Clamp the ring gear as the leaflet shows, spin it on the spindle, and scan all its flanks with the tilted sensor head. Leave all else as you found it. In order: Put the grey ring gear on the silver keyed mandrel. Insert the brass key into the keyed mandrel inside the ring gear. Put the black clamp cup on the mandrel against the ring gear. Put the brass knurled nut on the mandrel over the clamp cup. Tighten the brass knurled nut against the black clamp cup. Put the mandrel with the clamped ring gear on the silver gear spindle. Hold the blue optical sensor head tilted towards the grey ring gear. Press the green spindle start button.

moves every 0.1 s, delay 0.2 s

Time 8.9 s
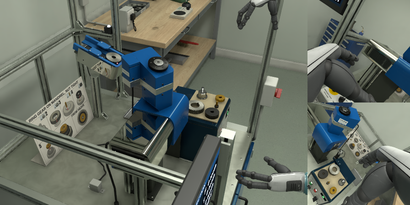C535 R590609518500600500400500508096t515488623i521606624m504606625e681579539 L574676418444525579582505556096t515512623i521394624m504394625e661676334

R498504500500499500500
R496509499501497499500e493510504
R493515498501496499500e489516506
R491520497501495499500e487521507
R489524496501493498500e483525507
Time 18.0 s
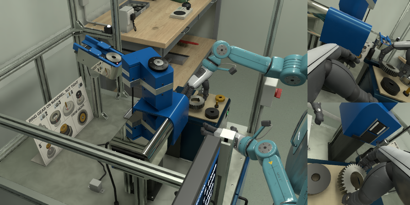C535 R543686519500600500409500459068t515506625i521590626m504590626e632652516 L559688476494538593599511502087t515504625i521402625m504402625e591675360

R509490521500532500500
R510494524500532501500
R510497525500531501500
R510498524500531500500
R510502524500531500500
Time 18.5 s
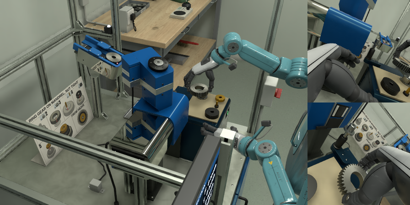C535 R547678528500600500401500516068t515506625i521590626m504590626e638656517 L559688476494538593599511502087t515504625i521402625m504402625e591675360

R509503522500529500500
R506503514500518500500
R502500505501507500500
hold
R500499499
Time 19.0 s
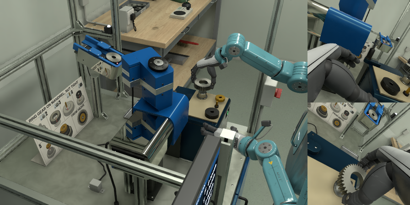C535 R552679540499600499421499561068t515506625i521590626m504590626e639658514 L559688476494538592599511502087t515504625i521402625m504402625e591675360

hold
hold
R500500499
R500502499501500500500
R500504498502500500500
R500504498
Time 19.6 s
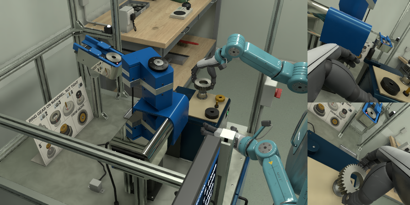C535 R552680540499600500422499562068t515506625i521590626m504590626e639658514 L559688476494538592599511502087t515504625i521402625m504402625e591675360

R500504499
R500504500
R500505500
R500505499
R500504499
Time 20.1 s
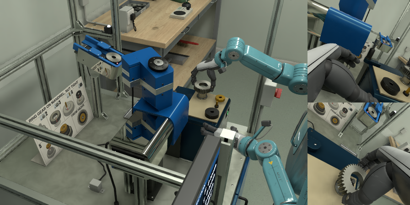C535 R552683540499600502422498562068t515506625i521590626m504590626e640659513 L559688476494538592599511502087t515504625i521402625m504402625e591675360

R500504500
R500504500
R500504500
R500504500
R500505499
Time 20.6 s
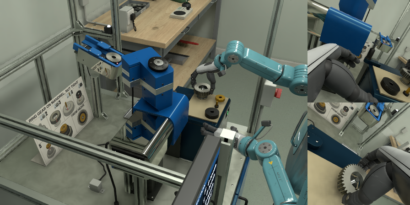C535 R552686539499600502422498562068t515506625i521590626m504590626e641660512 L559688476494538592599511502087t515504625i521402625m504402625e591675360

R500505499
R501505500
R500504500
R500504500
R500504500
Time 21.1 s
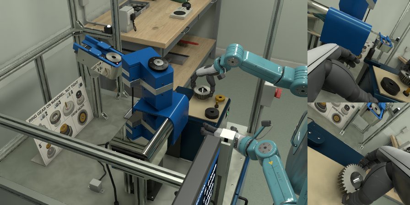C535 R552689539499600502422498562068t515506625i521589626m504590626e641661511 L559688476494538592599511502087t515504625i521402625m504402625e591675360

R500505500
R500505500
R500503500
hold
hold
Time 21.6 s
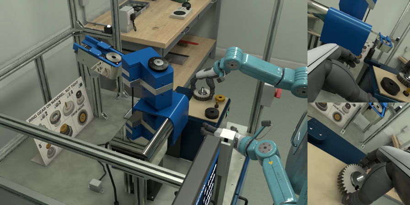C535 R552692539499600502422498562068t515506625i521589626m504590626e642662511 L559688476494538592599511502087t515504625i521402625m504402625e591675360

R500501500t501516499i500490500m501494499
Rt501500500i500500501m500499500
Rt500499500i500501500m500501500
Rt500499500i500502500m500502500
Rt500499500i500502500m500502500
Rt500498500i500503500m500503500
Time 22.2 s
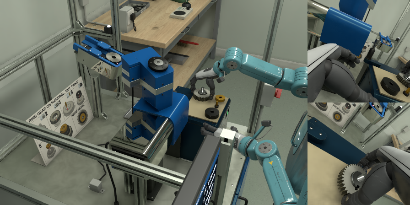C535 R552693539499600502422498562073t515504625i521591626m504591626e642662511 L559688476494538593599511502087t515504625i521402625m504402625e591675360

Rt500492500i500506500m500505500
Rt500493500i500504500
Rt500496500i500501500
hold
R501494500i500500499
R501484499500501500500
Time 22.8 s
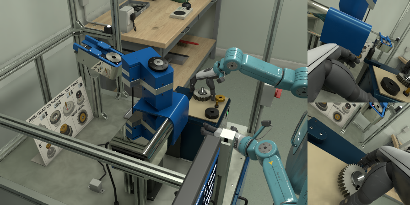C535 R552693539499600502422498562085t515497625i521597626m504597626e642662511 L559688476494538593599511502087t515504625i521402625m504402625e591675360

R502478498499505502500
R504479495499512504500e501500501
R506482493498517506500e503501500
R507483492498518506500e502502498
R506487493498514505500e501501498
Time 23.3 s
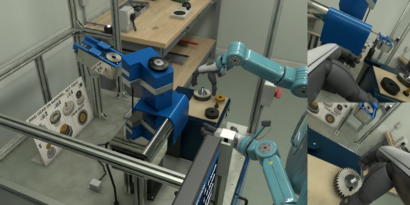C535 R553684538495600502430495571085t515497625i521597625m504597626e642661511 L559688476494538593599511502087t515504625i521402625m504402625e591675360

R502494496499507502500
R500499500500502500500
L500500500
hold
Rm500499500
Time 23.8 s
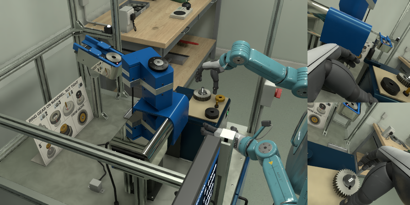C535 R555680536489599501443493582085t515497625i521597625m504597626e642662511 L559688476494538593599511502087t515504625i521402625m504402625e591675360

Rt500498500i498502500m500486498
Rt500495500i496506500m501460482
Rt500492499i495507499m502453463
Rt500493499i496506499m502463453
hold
hold
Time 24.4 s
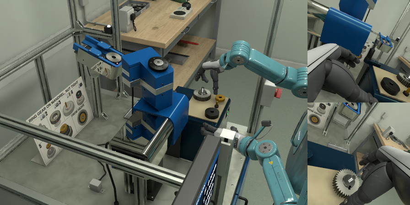C535 R555680536489599501443493582072t515491624i517604625m505553600e642662511 L559688476494538593599511502087t515504625i521402625m504402625e591675360

Rm500499495
hold
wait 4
R502500497500505502500t500506502i499494502
R505501495499510504500t500512502i499486502e503504497
R506502493498513505500t500516501i500483501e505502500
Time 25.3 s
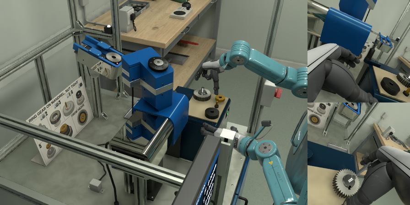C535 R555680536489599501443493582072t515488623i516606623m506543574e642662511 L559688476494538593599511502087t515504625i521402625m504402625e591675360

R506502494499513504500e503503498
R505502494499513504500t500509500i500490500e501504493
R505502493498513504500t500510500i500489500e501503495
R505501493498512504500t500514500i500487500e501501499
R505502494499512504500t500511500i500488500e501503497
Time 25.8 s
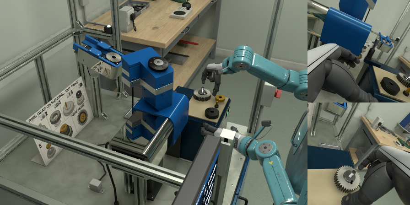C535 R557681533482598502462491592046t515505624i515587625m506543574e644664509 L559688476494538592599511502087t515504625i521402625m504402625e591675360

R505502494499513504500t500509500i500488500
R505502493499513504500t500508500i500490500
R505502493499512504500t500509500i500495500
R505502493499512505500t500501499i500497499
R505502494499513505500t501510497i501487497m500500498
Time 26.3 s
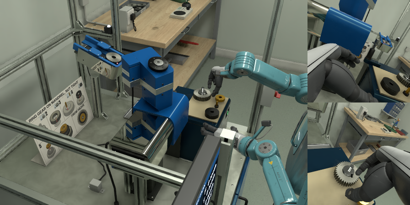C535 R560681529475597505485491599021t515520625i515569625m506543574e644666505 L559688476494538592599511502087t515504625i521402625m504402625e591675360

R505502494498513504500t500504500i500498500m500501500
R505502494498513504500t501507499i501495499m500500499
R505502493499513504500t501515496i502489496m500500498
R505501493499512504500t500498501i500503501m500500501
R505502493499512504500t499496502i498507502
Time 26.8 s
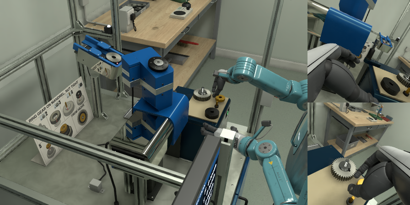C535 R562682526467594510512494599007t516530623i516561624m506544573e642668497 L559688476494538593599511502087t515504625i521402625m504402625e591675360

R505502494499513504500
R505502494499513504500i499504501e497501491
R505501493499513504500t500499500
R505502494499512504500
R503501496499507503500
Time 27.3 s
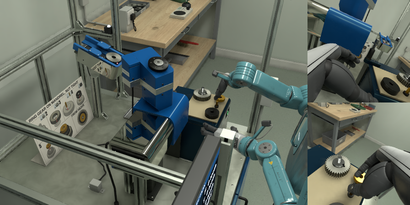C535 R565683523463592516535498594011t515529625i515565625m506544575e641669491 L559688476494538593599511502087t515504625i521402625m504402625e591675360

hold
R500500500
hold
R500501500
R500507500
R500513500
